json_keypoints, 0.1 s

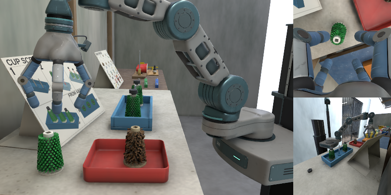R 693 104 178, 8 1 -100, -7 100 1, 75, tips 0 -47 157, 48 0 158, 0 47 157, -47 0 157. Base. Camera 640 713 329, -26 -94 -23, -97 26 2
{"arm": {"points": [683.1, 102.2, 297.3, 695.9, 56.3, 177.3, 689.3, 151.6, 178.2], "thumb": [0.0, -47.1, 157.5], "index": [47.9, 0.0, 157.8], "middle": [0.0, 47.4, 157.0], "ring": [-47.3, 0.0, 157.1]}, "base": [0.0, 0.0, 0.000]}

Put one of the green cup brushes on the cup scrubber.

{"arm": {"points": [700.8, 100.8, 276.9, 709.6, 54.9, 156.5, 715.3, 150.4, 158.5], "index": [47.8, 0.0, 157.9], "middle": [0.0, 47.9, 156.9], "ring": [-47.4, 0.0, 157.0]}, "base": [0.2, 0.0, 0.000]}
